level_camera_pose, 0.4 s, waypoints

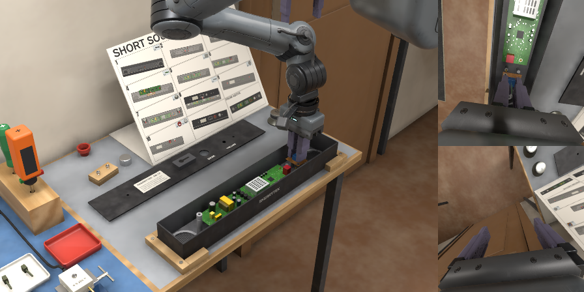R 229 598 1450, 0 100 0, -89 0 -45, 94. L 188 780 1057, 0 100 0, -68 0 73, 15. Base. Camera 835, 0 58 81, 100 0 0
R557650613500600500411500455094 L547695514500600500432500573015 B500500500

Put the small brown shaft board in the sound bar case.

L546695513500600500431500572000
